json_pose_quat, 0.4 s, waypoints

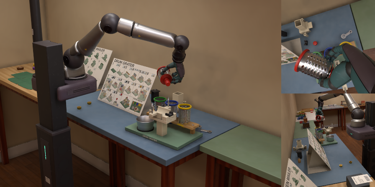R 341 -435 1193, -20 73 -65, 67 -38 -64, 54, tips 16 10 124, 24 79 125, 6 80 125, -10 43 56, -22 42 51. Base. Camera -1103 -1708 1759, 66 68 -32, 71 -70 0
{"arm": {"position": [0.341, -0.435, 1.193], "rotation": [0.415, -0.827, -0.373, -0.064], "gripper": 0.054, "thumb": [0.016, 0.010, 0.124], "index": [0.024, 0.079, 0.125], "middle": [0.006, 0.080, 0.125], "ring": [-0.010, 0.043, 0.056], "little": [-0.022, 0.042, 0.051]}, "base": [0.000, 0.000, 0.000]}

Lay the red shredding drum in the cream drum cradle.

{"arm": {"position": [0.311, -0.455, 1.161], "rotation": [0.317, -0.793, -0.513, -0.087], "gripper": 0.039, "thumb": [0.016, 0.034, 0.121], "index": [0.023, 0.066, 0.123], "middle": [0.006, 0.068, 0.122], "little": [-0.021, 0.041, 0.052]}}
